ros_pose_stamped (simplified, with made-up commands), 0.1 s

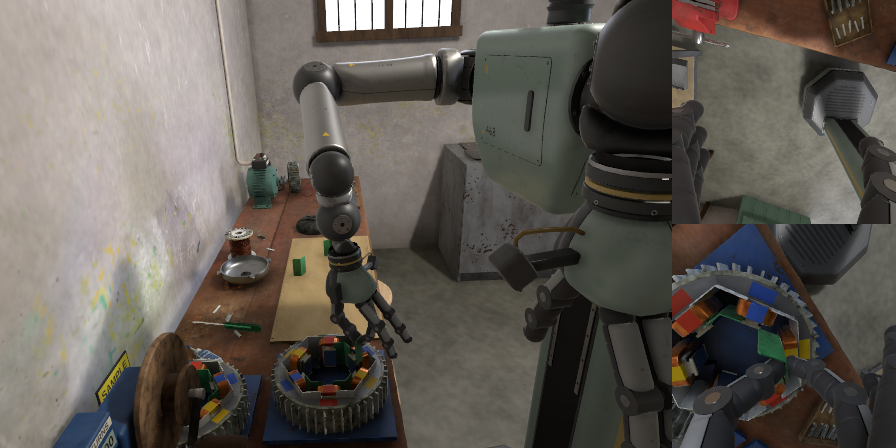R 400 15 141, -11 10 -99, -76 63 15, 0, tips 0 -6 144, 23 87 141, 0 7 146, -23 77 145. L 303 451 400, 0 0 -100, 0 -100 0, 126, tips 0 76 145, 23 -74 147, 0 -74 147, -23 -74 147. Base. Camera 529 684 649, -13 -92 -38, -99 16 -4
right_pose: {position: {x: 0.3996, y: 0.0148, z: 0.1407}, orientation: {x: 0.424, y: -0.903, z: -0.068, w: 0.029}}
right_gripper: {position: 0.0000}
right_thumb: {thumb_x: 0.0000, thumb_y: -0.0061, thumb_z: 0.1438}
right_index: {index_x: 0.0230, index_y: 0.0871, index_z: 0.1412}
right_middle: {middle_x: 0.0000, middle_y: 0.0065, middle_z: 0.1457}
right_ring: {ring_x: -0.0230, ring_y: 0.0772, ring_z: 0.1449}
left_pose: {position: {x: 0.3026, y: 0.4510, z: 0.3995}, orientation: {x: 1.000, y: 0.000, z: -0.001, w: 0.001}}
left_gripper: {position: 0.1261}
left_thumb: {thumb_x: 0.0000, thumb_y: 0.0757, thumb_z: 0.1449}
left_index: {index_x: 0.0230, index_y: -0.0741, index_z: 0.1465}
left_middle: {middle_x: 0.0000, middle_y: -0.0741, middle_z: 0.1465}
left_ring: {ring_x: -0.0230, ring_y: -0.0741, ring_z: 0.1465}
base: {forward: 0.0000, left: 0.0000, turn_left: 0.000}

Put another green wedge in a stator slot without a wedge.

right_pose: {position: {x: 0.3998, y: 0.0150, z: 0.1350}, orientation: {x: 0.423, y: -0.903, z: -0.068, w: 0.029}}
right_gripper: {position: 0.0002}
right_thumb: {thumb_x: 0.0000, thumb_y: 0.0229, thumb_z: 0.1248}
right_index: {index_x: 0.0230, index_y: 0.0870, index_z: 0.1413}
right_middle: {middle_x: 0.0000, middle_y: -0.0375, middle_z: 0.1077}
right_ring: {ring_x: -0.0230, ring_y: 0.0773, ring_z: 0.1449}
left_pose: {position: {x: 0.3026, y: 0.4509, z: 0.3996}, orientation: {x: 1.000, y: 0.000, z: -0.001, w: 0.000}}
base: {forward: -0.0001, left: -0.0001, turn_left: 0.000}
